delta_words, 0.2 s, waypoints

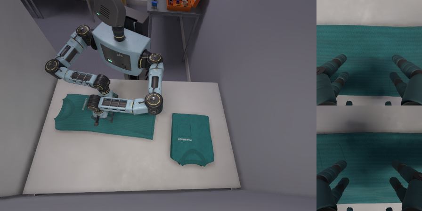R -249 951 478, -1 100 0, 100 1 -10, 79, tips 19 -48 131, 19 48 131, -19 48 131, -19 -48 131. L -261 951 353, 0 100 0, -100 0 10, 80, tips 19 48 131, 19 -48 131, -19 -48 131, -19 48 131. Base. Camera 1056, 8 90 43, 100 -9 0

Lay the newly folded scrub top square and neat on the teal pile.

R down 9 near 1 open 1t500500500i500500500m500501500r500500500 L down 9 near 1 open 1t500500500i500500500m500500500r500500500 B500500500
